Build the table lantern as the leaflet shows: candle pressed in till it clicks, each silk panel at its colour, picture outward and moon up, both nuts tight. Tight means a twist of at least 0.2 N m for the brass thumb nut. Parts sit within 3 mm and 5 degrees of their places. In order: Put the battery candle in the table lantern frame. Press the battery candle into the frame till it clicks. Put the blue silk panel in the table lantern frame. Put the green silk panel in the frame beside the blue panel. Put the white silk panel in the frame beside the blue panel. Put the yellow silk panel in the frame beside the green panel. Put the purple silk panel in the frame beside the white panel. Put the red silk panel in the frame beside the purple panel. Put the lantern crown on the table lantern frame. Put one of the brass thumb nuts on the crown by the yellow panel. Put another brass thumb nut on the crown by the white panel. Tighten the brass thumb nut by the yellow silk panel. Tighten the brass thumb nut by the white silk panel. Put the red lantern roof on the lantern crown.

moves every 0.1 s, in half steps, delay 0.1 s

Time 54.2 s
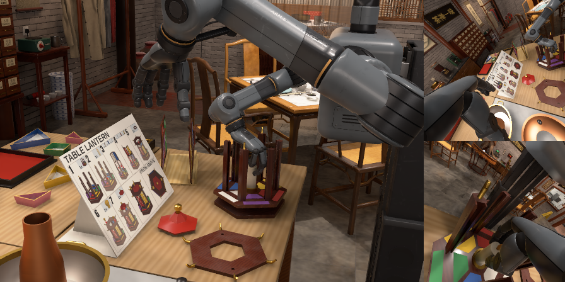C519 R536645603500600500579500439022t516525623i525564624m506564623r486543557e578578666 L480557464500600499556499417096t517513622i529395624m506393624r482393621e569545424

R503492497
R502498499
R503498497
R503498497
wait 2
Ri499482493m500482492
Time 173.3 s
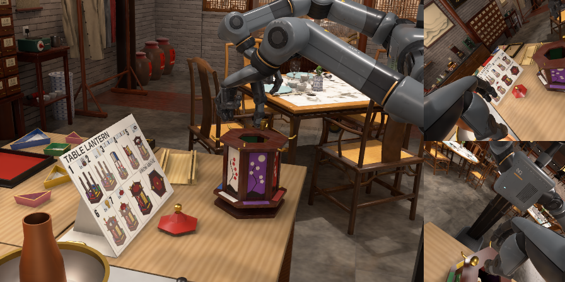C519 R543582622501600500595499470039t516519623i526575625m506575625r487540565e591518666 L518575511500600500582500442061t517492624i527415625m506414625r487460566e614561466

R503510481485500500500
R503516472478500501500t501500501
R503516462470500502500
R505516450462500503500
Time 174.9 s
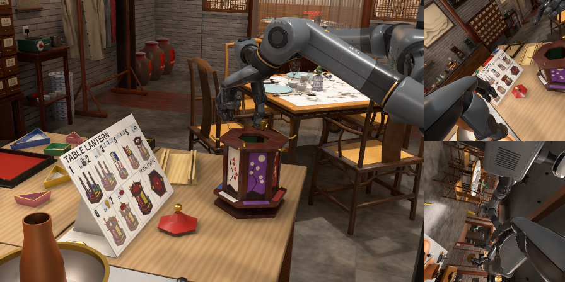C519 R527562593448522417575465444039t517519624i526575625m506575625r487540567e606559696 L518575511500600500582500442061t517492624i527415625m506414625r487460566e614561466

R437450621460566502500
R446466641469568498500e587562539
R457482658478570494500e594554536
R474498666484570489500e597544532
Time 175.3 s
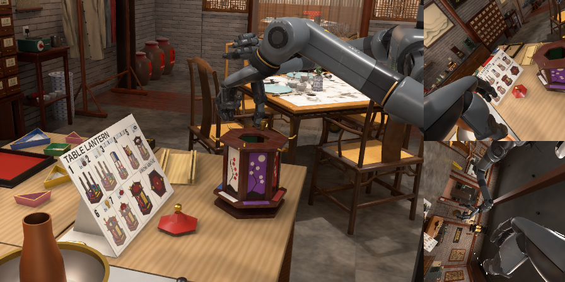C519 R513552621414504448542448426039t517519624i526575625m506575625r487540567e623571705 L518575511500600500582500442061t517492624i527415625m506414625r487460566e614561466

R492512673490566482500e602534530
R508518680495562474500e605522526
R523520680494558466500e604506523
R540522668491550458500
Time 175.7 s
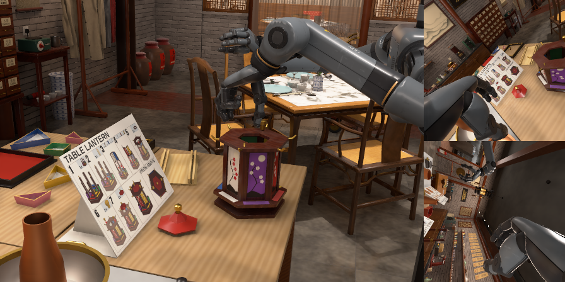C519 R512555660402517492496440420039t517519624i526575625m506575625r487540567e645574711 L518575511500600500582500442061t517492624i527415625m506414625r487460566e614561466

R552522650489544455500e590480516
R555516637489540455500e576478510
R560512629489536455500e566474506
R566506613488532457500e561470504
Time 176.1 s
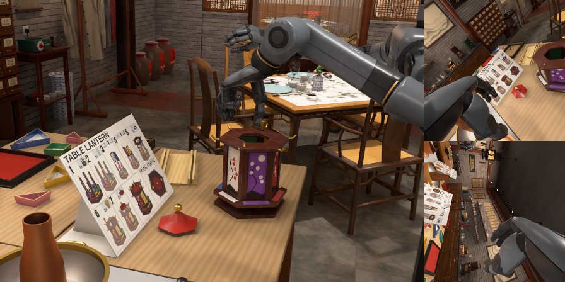C519 R523560692414548518454443432039t517519624i526575625m506575625r487540567e662568714 L518575512500600500582500442061t517492624i527415625m506414625r487460566e614561466

R569502594489530459500e549468503
R571498574490526461500e542466501
R572494556490522463500e539462500
R572494541490518463500
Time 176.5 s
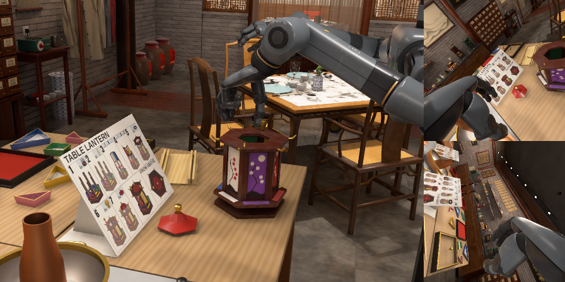C519 R538561711436572528427455448039t517519624i526575625m506575625r487540567e672561714 L518575512500600500582500442061t517492624i527415625m506414625r487460566e614561466

R572498530488516462500
R571508524483518461500e527470497
R569522523478520459500e521472498
R566534522473524462500e518482497
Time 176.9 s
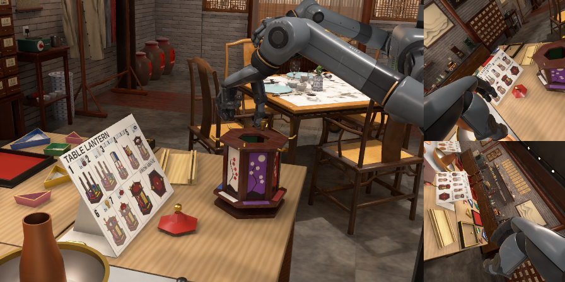C519 R554563717461589526412472462039t517519624i526575625m506575625r487540567e678555714 L518575511500600500582500442061t517492624i527415625m506414625r487460566e614561466

R562538521471524464500e512492497
R556536519471524469500
R548532516475522472500
R540528511479518476500
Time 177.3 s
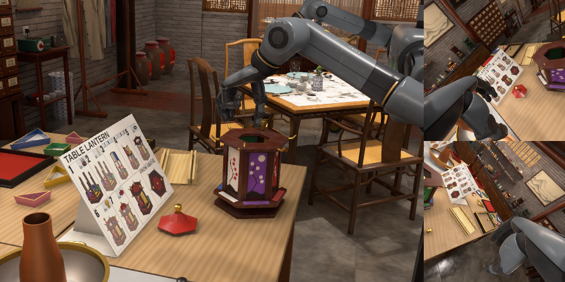C519 R568571720487599510402489481039t517519624i526575625m506575625r487540567e681556713 L518575511500600500582500442061t517492624i527415625m506414625r487460566e614561466

R530518509484514483500
R521512504488510488500
R512506502
R504502500498502496500
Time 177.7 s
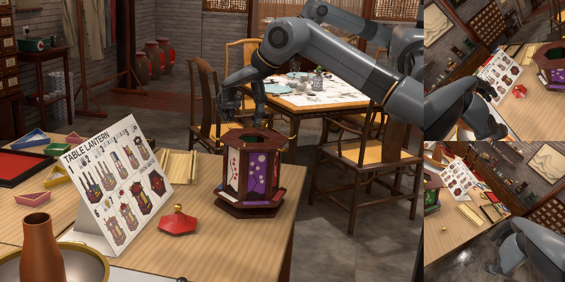C519 R574575722499600500400499491039t517519624i526575625m506575625r487540567e682556713 L518575511500600500582500442061t517492624i527415625m506414625r487460566e614561466

hold
hold
L504500520500498500500t500497500i500502500m500503500
L507500547500496500500t500491500i499508500m500509500
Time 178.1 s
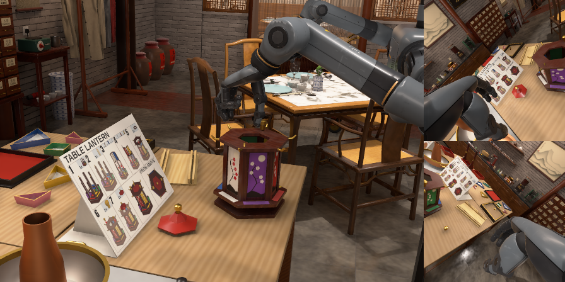C519 R574575722500600500400500491039t517519624i526575625m506575625r487540567e682555713 L518575512500600500582500443061t517492624i527415625m506415625r487460566e614561466

L512500582500492500500t500496500i500501500m500502499
L516500613500488500500t501483498i499507499m500508498r500500498
L520500631500488500500t500498500i500504500m500505500r500500501
L518500632500488500500t500498500i500505500r500500501e458404514
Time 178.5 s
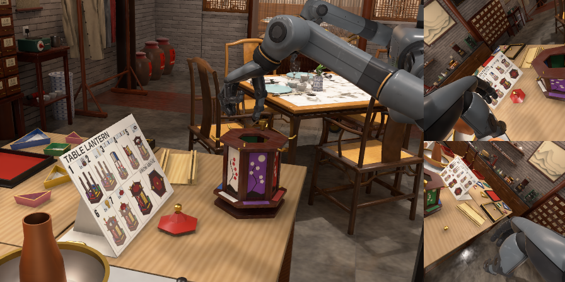C519 R574575722500600500400500491039t517519624i526575625m506575625r487540567e682555713 L521575531501600499586499448041t517480623i526422625m506423624r487460566e608552467

L516500607500490500500t500489498i499507499m500506499r500500499
L513500575503492501500t500500501i500501500m500500499r500499500e474424520
L508500560503492501500m500499500r500500501e463488516
L508500558503494501500t500507501r500500501e446544517
